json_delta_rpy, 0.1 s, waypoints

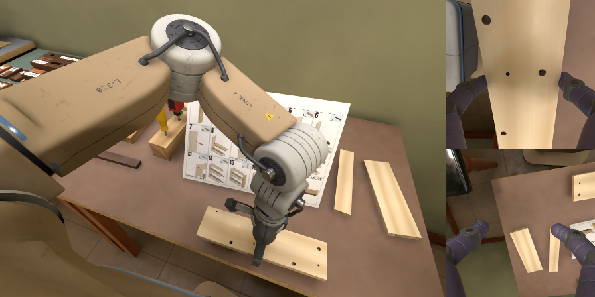R 331 -259 333, 0 0 -100, 0 100 0, 70, tips 0 -44 146, 0 43 147. L 291 57 62, 0 0 -100, 98 22 0, 72, tips 0 48 146, 0 -41 146. Base. Camera 93 36 586, 57 35 -74, 52 -86 -1

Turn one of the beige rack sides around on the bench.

{"right": {"position": {"x": -2.3, "y": 2.2, "z": 1.4}, "rotation": {"roll": -0.1, "pitch": -0.2, "yaw": 0.0}, "thumb": {"thumb_x": 0.0, "thumb_y": -0.1, "thumb_z": -0.8}, "index": {"index_x": 0.0, "index_y": 0.4, "index_z": 0.0}}, "left": {"position": {"x": -1.8, "y": 1.6, "z": 1.3}, "rotation": {"roll": 0.0, "pitch": -0.3, "yaw": 0.0}, "grip": 0.46, "thumb": {"thumb_x": 0.0, "thumb_y": -46.6, "thumb_z": -13.2}, "index": {"index_x": 0.0, "index_y": 60.5, "index_z": -28.9}}, "base": {"forward": -59.1, "left": 17.3, "turn_left": 9.7}}
